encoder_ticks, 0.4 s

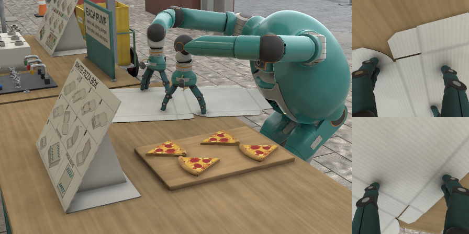R joints 126 49 -83 80 -80 87 -51, 596 -84 17, 2 1 -100, 33 -95 0, 126, tips 0 -76 146, 12 74 146, -12 75 146. L joints 126 58 -86 86 -79 86 20, 586 142 17, 1 0 -100, 82 -58 0, 126, tips 0 75 146, 12 -74 146, -12 -74 146. Torso joints 303. Base. Camera 1320 1634 647, -40 -84 -37, -90 43 0
3484,2608,1101,2955,1134,3034,1465,126,0,-76,146,12,74,146,-12,75,146,3483,2712,1075,3031,1152,3022,2273,126,0,75,146,12,-74,146,-12,-74,146,303,0,0,2048

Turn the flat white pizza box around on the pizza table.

3496,2624,1097,3113,1140,3015,1691,126,0,-75,146,12,73,147,-12,71,147,3479,2797,1063,3150,1149,2998,2217,126,0,74,146,12,-73,147,-12,-73,147,303,0,0,2048
